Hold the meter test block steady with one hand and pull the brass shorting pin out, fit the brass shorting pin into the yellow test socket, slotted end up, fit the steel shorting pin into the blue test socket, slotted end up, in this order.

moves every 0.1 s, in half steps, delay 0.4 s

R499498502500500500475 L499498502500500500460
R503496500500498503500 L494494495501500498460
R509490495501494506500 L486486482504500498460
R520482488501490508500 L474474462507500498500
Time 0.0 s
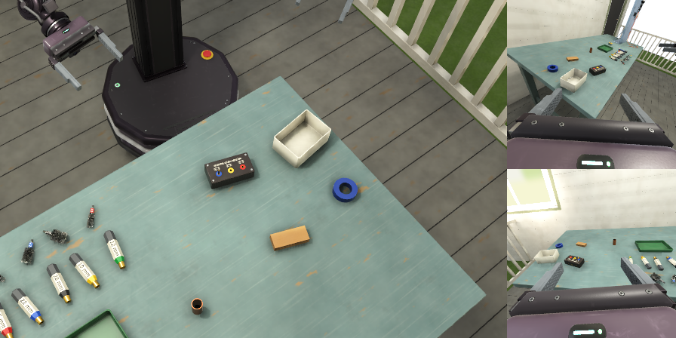C561 R436780464571525434432500427110e350711554 L566790528463535414407488535110e574708640

R530476481503486512500 L463464443509498495500
R540470475505482516500 L451454429513498493460
R548462471505476519500 L444446419516500489460
R555456469504472521500 L442440414516500489468
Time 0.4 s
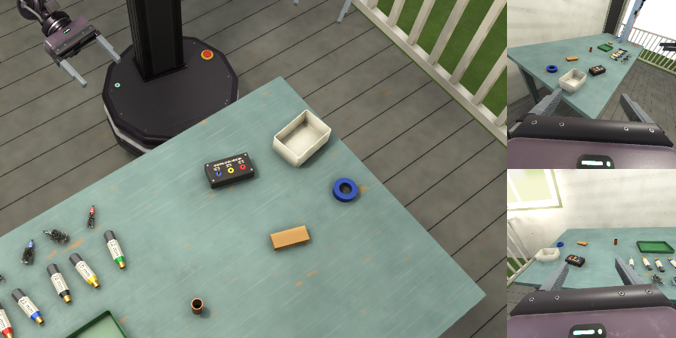C561 R439778463572529437435498424085e349709550 L563787524463538415407488535101e575707639

R559452467506470522500 L441440413517498491500
R559452467506470522500 L442442414517498491500
R556454467504470521500e541522441 L444444419516500492500
R555456469505470519500e554532438 L446446423516500492500
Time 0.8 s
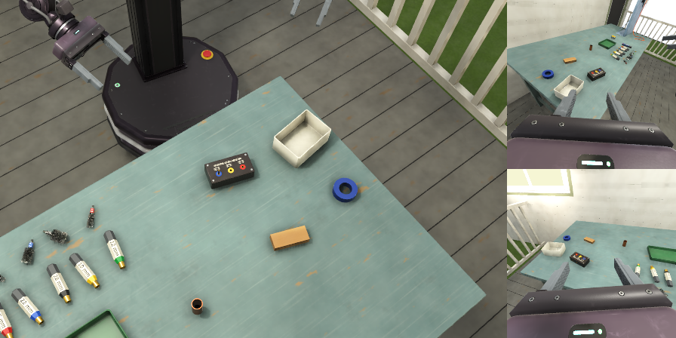C561 R449770456577541451450493414085e350703537 L551776506467550420406491533043e576710631

R556454470505468516500 L446446423515498491500
R555452469505468516500 L446446420515498491500
R557452469505468516500 L446446420516500492500
R560452468505466516500 L446444417516500492500
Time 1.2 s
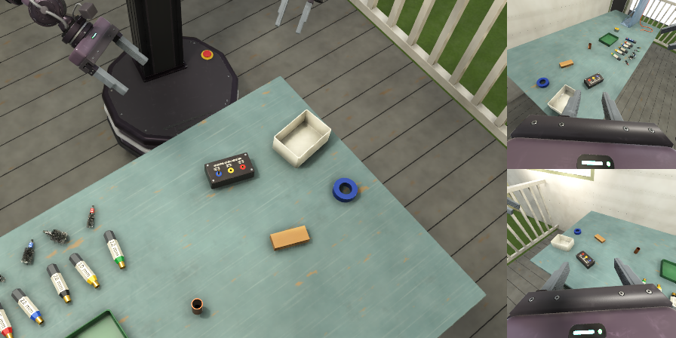C561 R462761448578555471472490405085e358705523 L539764487471561426405493531040e575717612

R560450468506464515500 L444442416516498492500
R562450470506464512500 L441440416516498489500
R558452474504468511500 L443442420515500491500
R550458478504472511500e628410437 L448446427515500494500
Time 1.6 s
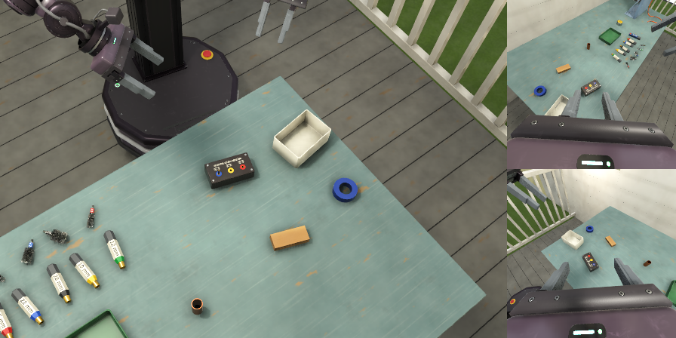C561 R475751440576565493497492400085e376706504 L527752468476571434405495529040e569717584

R538466484504478508500e616406456 L457454441513500493500
R527474491502484504500e617418474 L464462455509500495500
R522484497502486504500e626428492 L473470463506498495500
R521494506503492502500e617444500 L481476475505498496500
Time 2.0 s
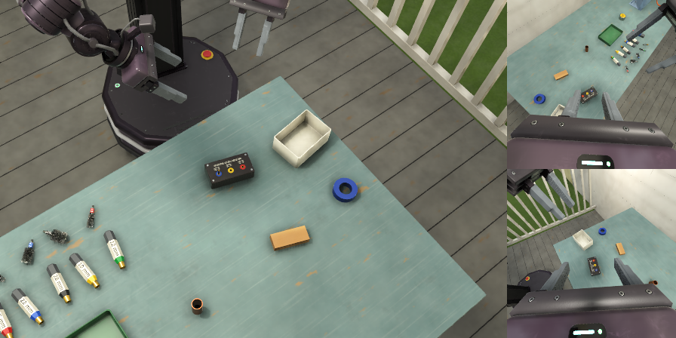C561 R487743433569571515523498403085e402693488 L515740449481580443404498528040e556705556

R512490501500496503500e593462511 L489484484
R503482500498496503500e565472510 L493488489501500498500
R497482500496498502500e532488507
L498496503
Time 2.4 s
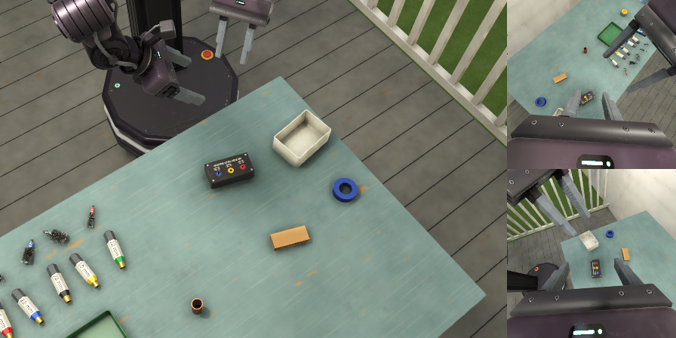C561 R492739430565572524533501406085e425678485 L508734440485584448404500528040e545694544

hold
hold
hold
R500498513
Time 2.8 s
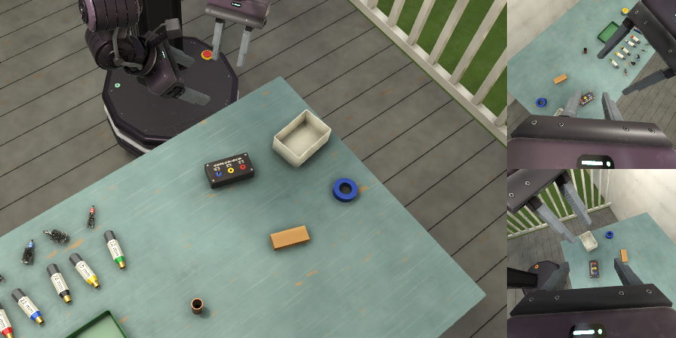C561 R493737428564573524536500407085e434674487 L507733438486585449404500528040e542691542

L504498508
hold
L502496507
hold
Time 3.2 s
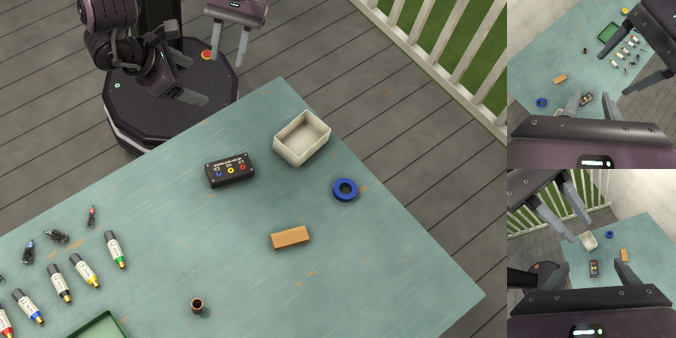C561 R493737428564573524535500406085e434674487 L507733438486585449404500528040e542691542

L501498506
hold
hold
hold
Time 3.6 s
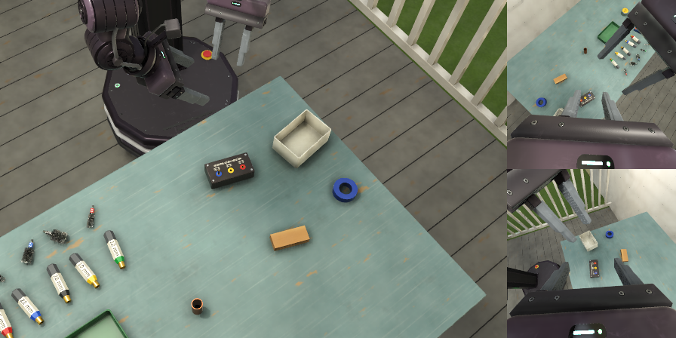C561 R493737428564573524535500406085e434674487 L507732438486585449404500528040e542691542

R500500510 L501500506
R499506512e498510499 L501506506e492508497
R499514512e500520500 L501516506e492516497
R500522510e498526499 L501524506e494522495
R500528510e497532500 L502528504e495526496
R499534512e498538499 L501534506e495532496
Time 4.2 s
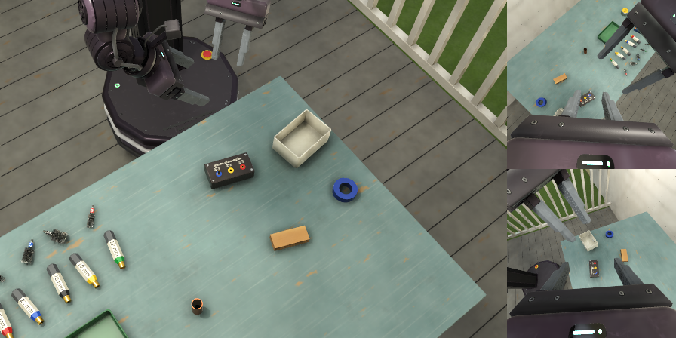C561 R493737428564573524535500406085e434674487 L507733438486585449404500528040e542691543

R499540512e497544500 L501540506e495536496
R500546510e497548500 L501546506e494540498
R500548510e497548500 L502550504e494542498
R499544512e497546500 L500546503e494540498
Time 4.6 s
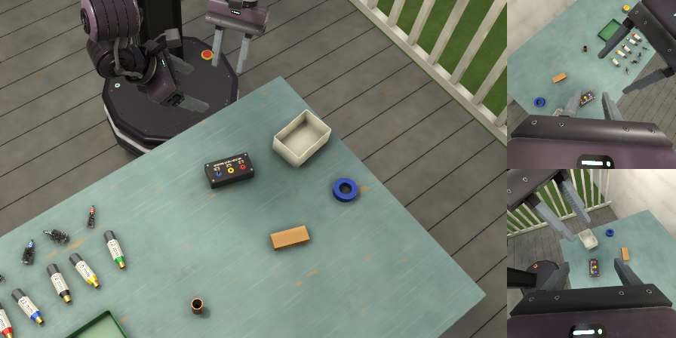C561 R493745428564573524535500406085e434682487 L507740438486585449404500528040e542699543

R499540512e497544500 L500540503e495538496
R499540512e498544499 L501538506e495538496
R499540512e498544499 L501540506e495538496
R500540510e498544499 L501540506e495538496
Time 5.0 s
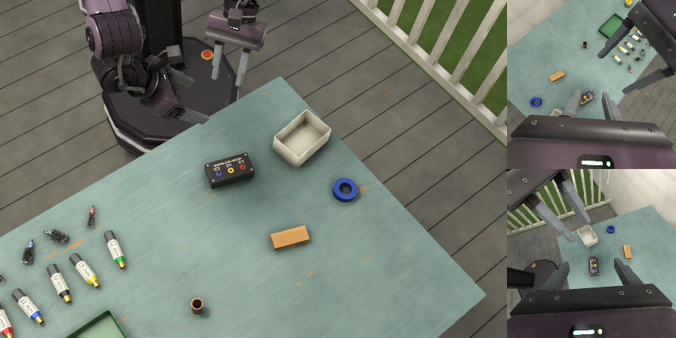C561 R493756428564573524535500406085e434692487 L507751438486585449404500528040e542709543

R500540510e498544499 L502540504e495538496
R500536510e498542499 L502538504e495536496
R500538510e498542499 L499538504e495536496
R499538512e498542499 L499538504e495536496
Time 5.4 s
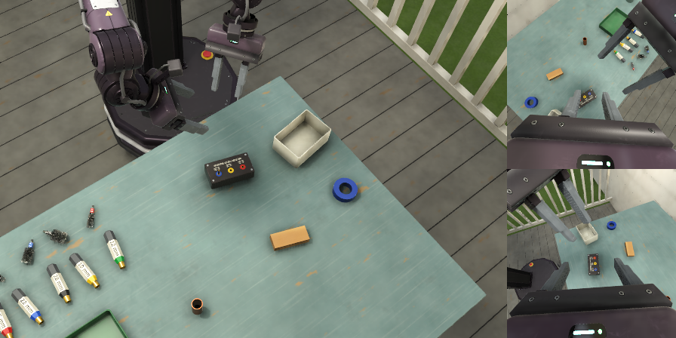C561 R493765428564573524535500406085e434701487 L507761438486585449404500528040e542719543

R497536510e498542499 L501536506e495536496
R498538509e498544499 L501538506e495538496
R500542510e498546499 L502542504e494540498
R500540510e498544499 L500542503e494538498
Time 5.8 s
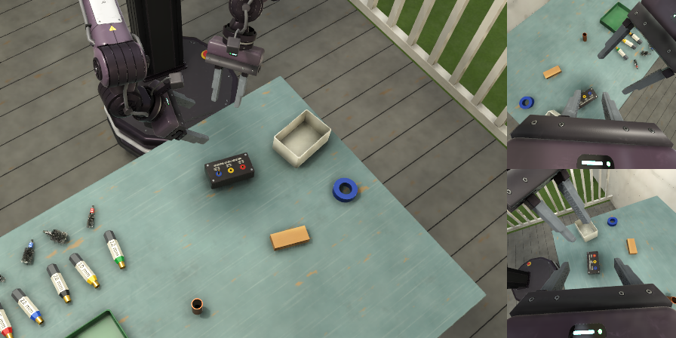C561 R493774429564573524535500406085e434711487 L507770438486585449404500528040e542728543

R500540510e498544499 L499540504e494538498
R500538510e498542499 L501538506e495538496
R500536510e500542500 L501538506e495536496
R498536509e500542500 L500538503e495536496
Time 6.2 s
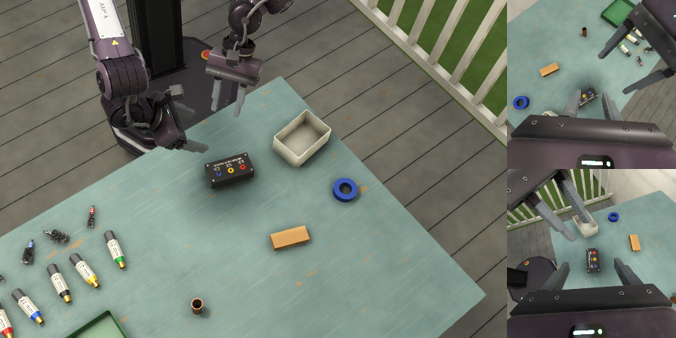C561 R493784428564573524535500406085e434720487 L507779438486585449404500528040e542737543

R500540510e498544499 L500540503e495538496
R500540510e497544500 L502540504e495540496
R498540509e498544499 L502540504e495538496
R498538509e498544499 L501540506e495538496
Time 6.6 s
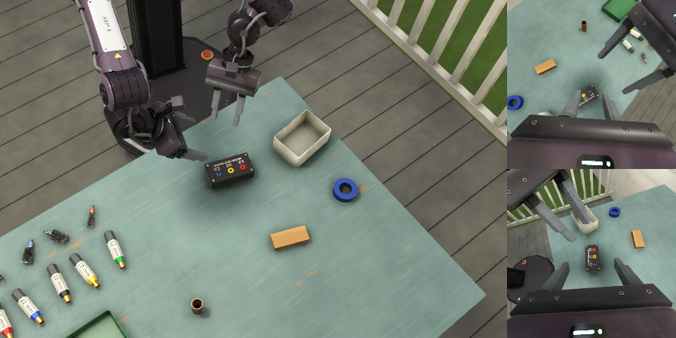C561 R493793428564573524535500406085e434729487 L507788438486585449404500528040e542746543

R500540510e498544499 L499540504e495540496
R500540510e498544499 L500542503e494540498
R498538509e500542500 L500538503e495538496
R498538509e500544500 L501538506e497538498
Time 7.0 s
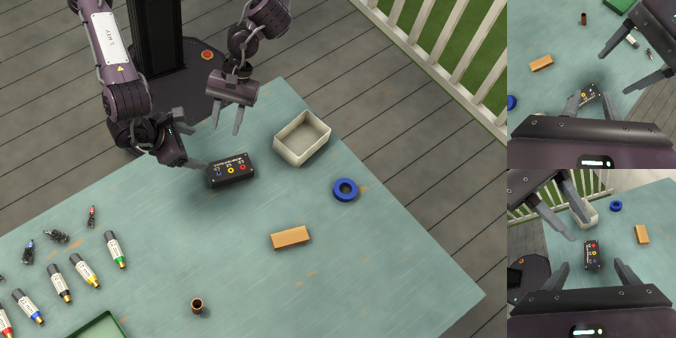C561 R493802428564573524535500406085e434739487 L507798438486585449404500528040e542756543

R500542510e498546499 L501542506e497540498
R500542510e497544500 L502542504e495540496
R498536509e498542499 L500538503e495536496
R499532507e498540499 L499534504e495534496
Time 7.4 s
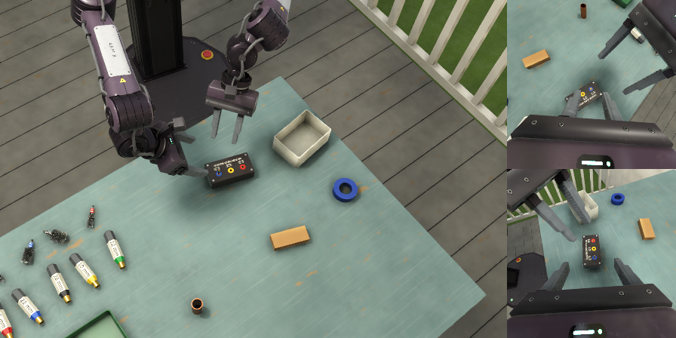C561 R493811429564573524535500406085e434748487 L507807438486585449404500528040e542765543

R499528507e498538499 L500528503e495532496
R500522510e500532500 L502522504e495526496
R500514510e500522500 L499514504e495516496
R500506510 L499508504e495504496
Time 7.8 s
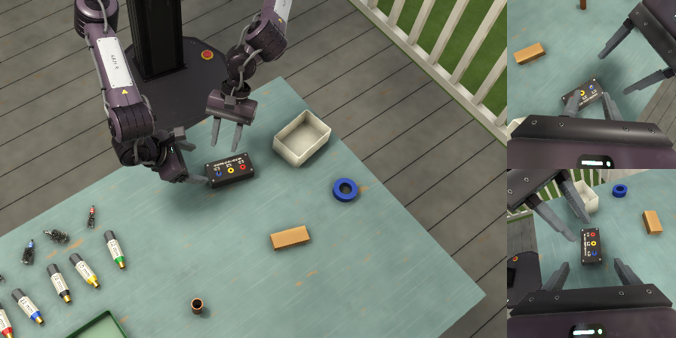C561 R493820429564573524535500406085e434757487 L507816439486585449404500528040e542774543

R498502509 Le494502498
L502500504
hold
hold
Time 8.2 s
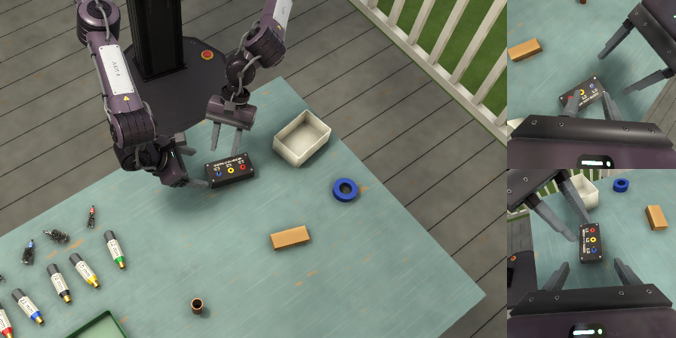C561 R493824429564573524535500406085e434761487 L507820438486585449404500528040e542778542

R504510511500500500491e491508498 L500510497500500500478
R510524513e485514496 L496522489
R513538515e487522497 L494530482
R518544519e490526500 L495534481
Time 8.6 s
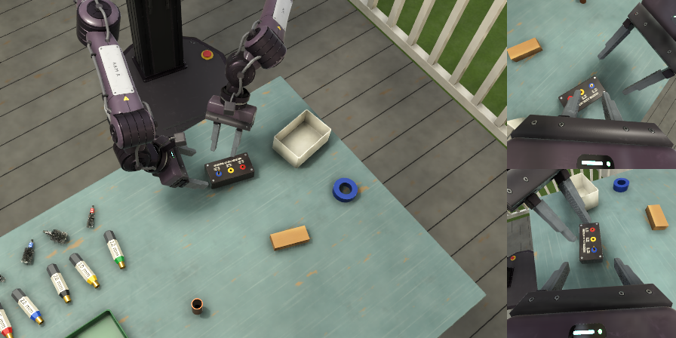C561 R493824429564573524535500406085e434761487 L507820438486585449404500528040e542779542

R522540517e493522499 L495530484499500502500
R522532517e496518502 L496524489
R519524518 L496520492
R515516514 L498516493
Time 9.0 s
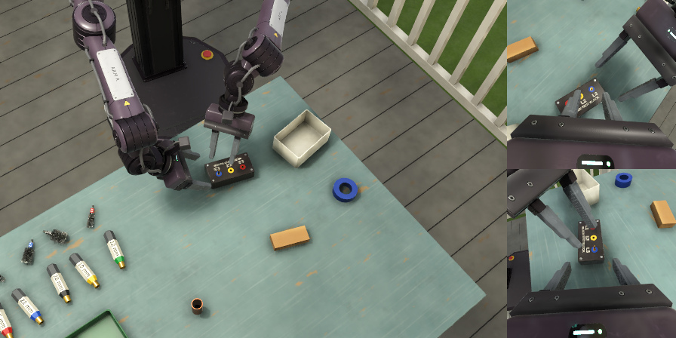C561 R496832430564573525535500407076e431765486 L506826434486585449404500528029e538779541

R507506511 L500508497
hold
hold
R500498510500502500474 L501498506
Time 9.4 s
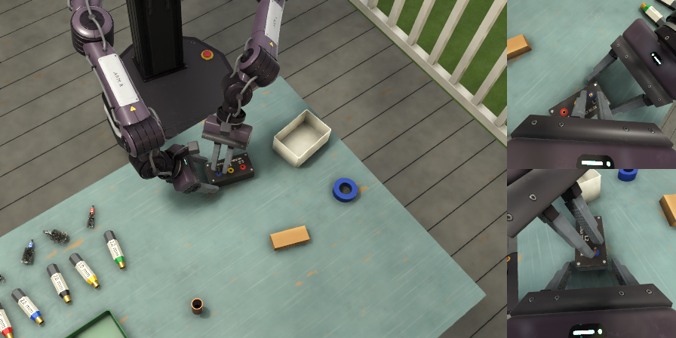C561 R501838432564573524535500406076e431768486 L505831431485585449404500528018e535779540

hold
R499498507
hold
hold
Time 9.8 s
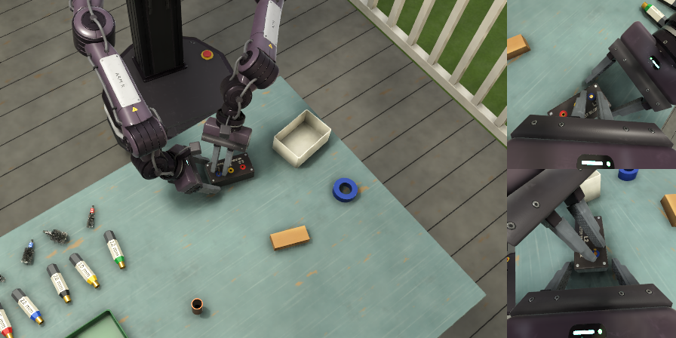C561 R501839432564573524535500406076e430769486 L505832431485585449404500528018e535779540

hold
hold
hold
hold
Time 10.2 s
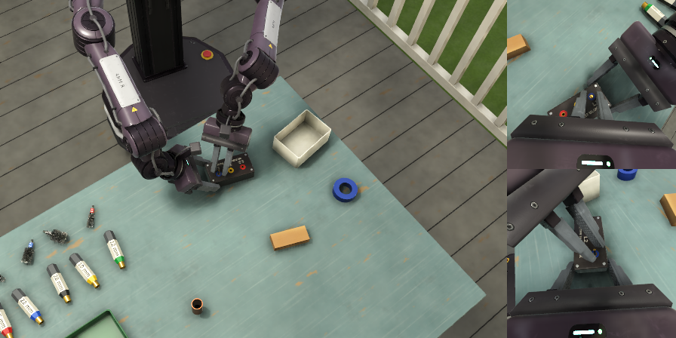C561 R501839432564573524535500406060e431769486 L505832431485585449404500528018e535779540

hold
L499498504
L498498503
R498498509
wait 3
L502498504500500500482
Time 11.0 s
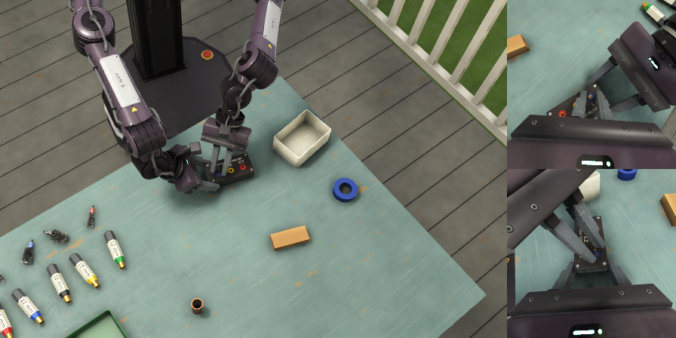C561 R501839432564573524535500406060e431769486 L505832431485585449404500528018e534779540

hold
hold
hold
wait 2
L501496506
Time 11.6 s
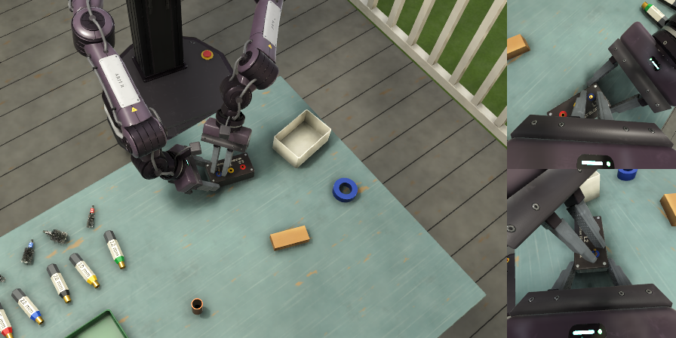C561 R501839432564573524535500406060e430769486 L505832431485585449404500528018e534778540

L501486506
L501476506
L499470504
L499470504
L502472504
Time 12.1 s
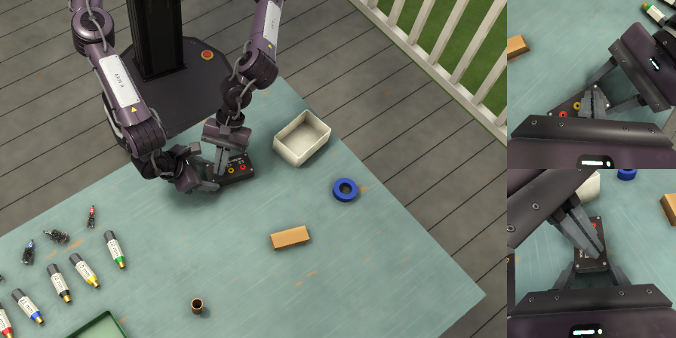C561 R501839432564573524535500406060e430769486 L505831431485585449404500528003e534778540

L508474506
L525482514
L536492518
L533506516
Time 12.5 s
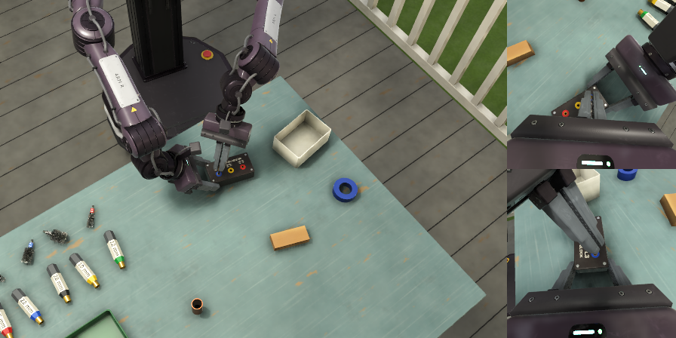C561 R501839432564573524535500406060e430769486 L505825431485585449404500528003e534775539

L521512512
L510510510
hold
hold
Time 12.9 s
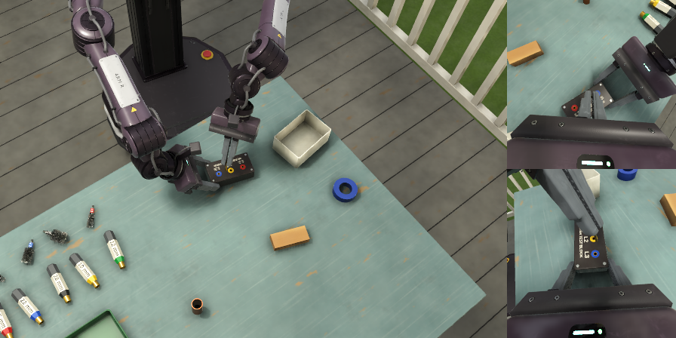C561 R501839432564573524535500406060e430769486 L511824433485585449404500528003e539776541

L500498503
hold
L500498503503500500500
L500498503510500497500
L500500503516500495500
L500500503516500495500
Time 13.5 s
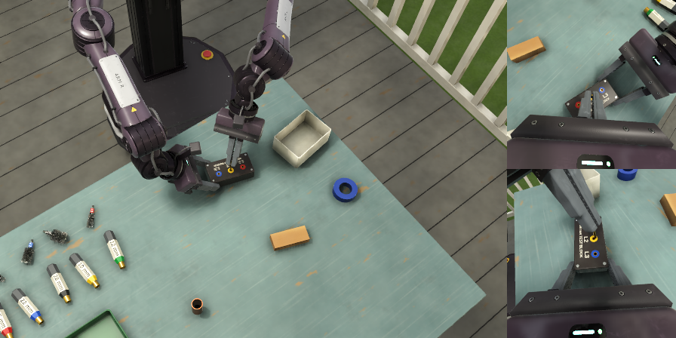C561 R501839432564573524535500406060e430769486 L512825434485585449404500528003e541777541

L506492499512500494500e419430477
L502496507511500496500e430440483
L494506518508500499500
L498506516
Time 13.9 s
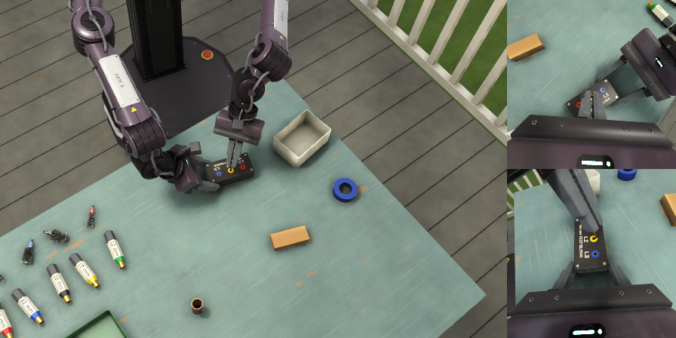C561 R501839432564573524535500406060e430769486 L512826433487589457404499528003e530768537

hold
L503500510500500500500
hold
hold
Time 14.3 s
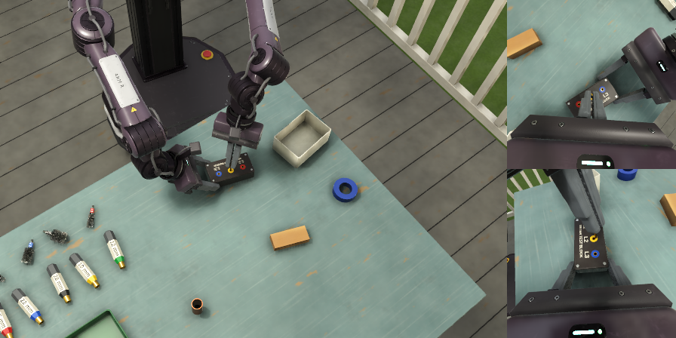C561 R501839432564573524535500406060e430769486 L512826433489592463404500528003e521760535

R498500516e484504498 L501490511497500500500
R498498522e467506494 L501490518e517510501
R498498526e465508496 L501490521497498500500e528508504
R498498529 L498498532500498500500e537502508
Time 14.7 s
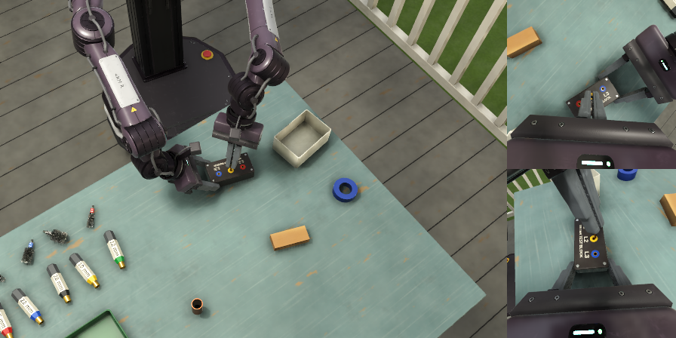C561 R501839432564573524535500406060e430769486 L512826433489592463404500528003e521760535

R499498527 L499506537504500501500
R499496524 L498506532
R499496517
L498498509
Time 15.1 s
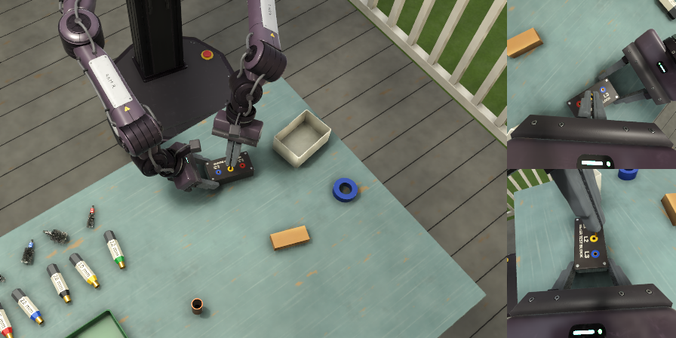C561 R501839434564573523534500406060e421770485 L512824434489592461404500527003e529762536

hold
hold
hold
hold
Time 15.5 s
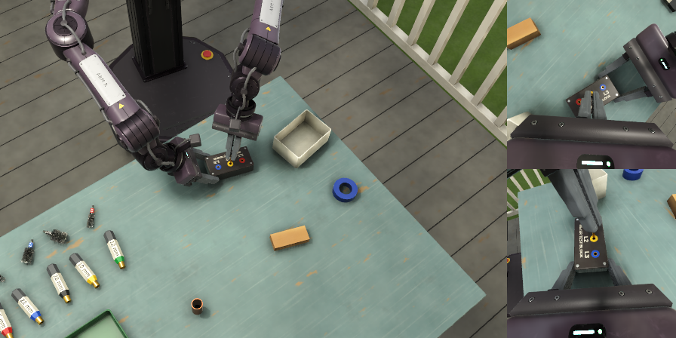C561 R500839437564573523534500406060e417772485 L512826439489592463404499528003e534763537

L502498507
L501498508
hold
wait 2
L501500506
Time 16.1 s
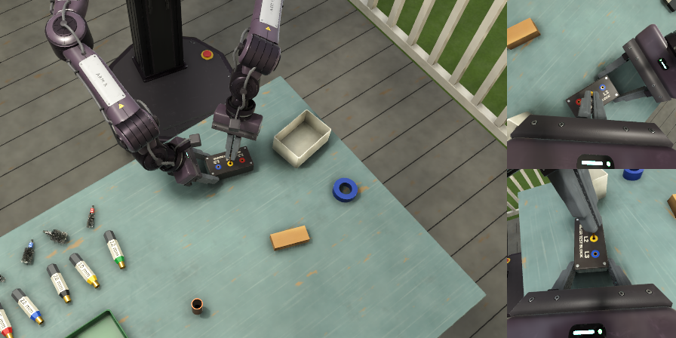C561 R500839437564573523534500406060e417771485 L512826439489592463404499528003e534763537

L502504504
L502508504
L501508506
L498508506
L501510506
L501510506
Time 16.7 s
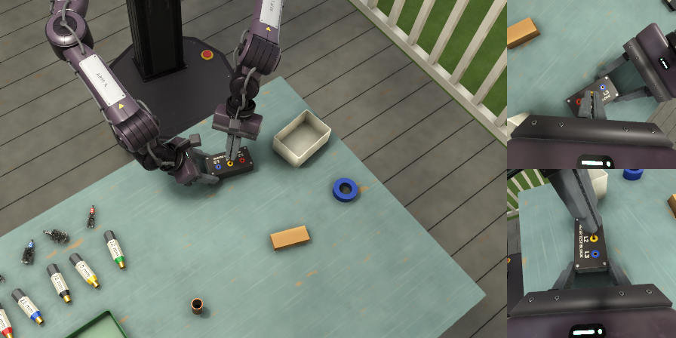C561 R500839437564573523534500406060e417771485 L512827439489592463404499528003e534764537

L499510507
L499510507
L501510506
L501510506
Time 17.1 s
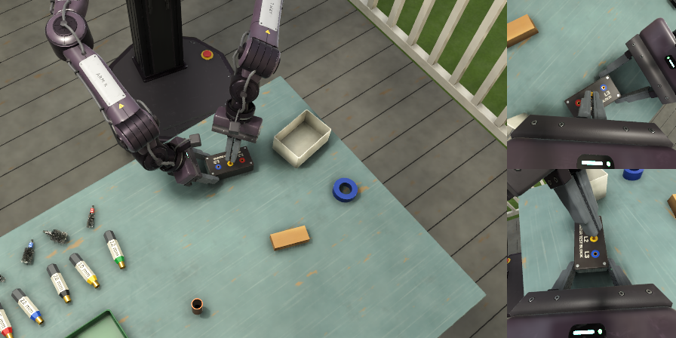C561 R500839437564573523534500406060e417771485 L512829439489592463404499528003e534765537

L501512506
L501512506
hold
hold
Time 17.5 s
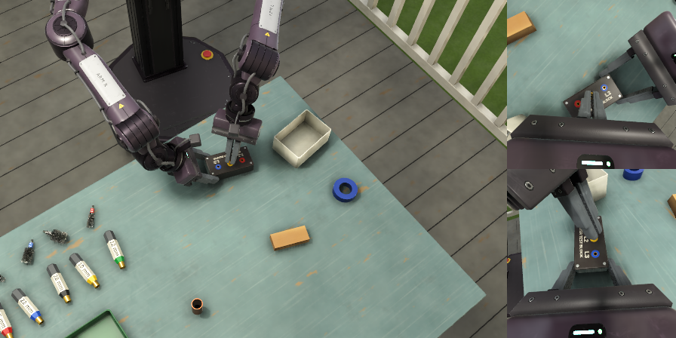C561 R500839437564573523534500406060e417771485 L512831439489592463404500528003e534766537

L502502507
L502500507500500500510
hold
hold
hold
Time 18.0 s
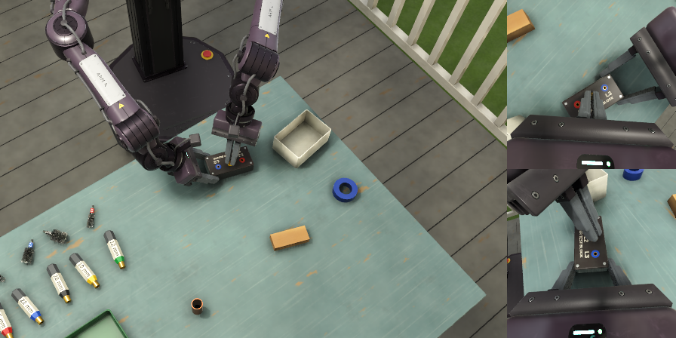C561 R500839437564573523534500406060e417772485 L512832439489592463404500528003e534767537

L501500506
hold
L499494507
L500478510
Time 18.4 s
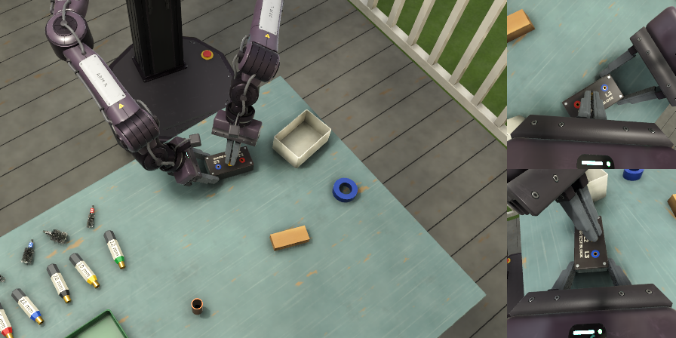C561 R500839437564573523534500406060e417771485 L512832439489592463404499528013e534767538

L507462513500496500500
L534456521500480503500
L564460532498460506500
L590476540495444509500
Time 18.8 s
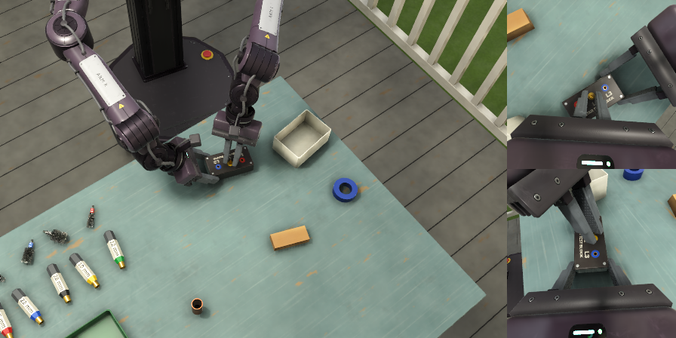C561 R500839437564573524534500406060e417771485 L512832439489592463404500528013e535766538

L604488543494434511535
L609496542491430511500
L608500541489432511500
L600502540487436513500
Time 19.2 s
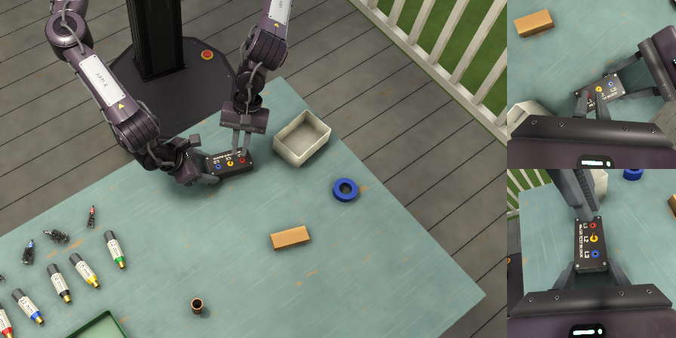C561 R500839437564573524534500406060e417771485 L522823443495592460400497507013e549767543

L593500537487440513500
L570500527490456510500
L544500519494472505500
L520498510496486502500
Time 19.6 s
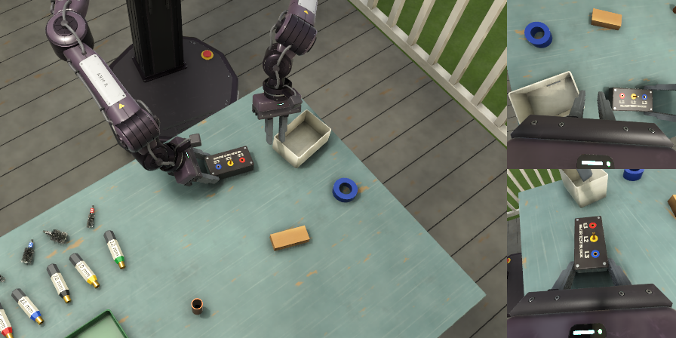C561 R501839437564573524534500406060e417771485 L546823452509589454411487457037e564774555

hold
hold
hold
hold
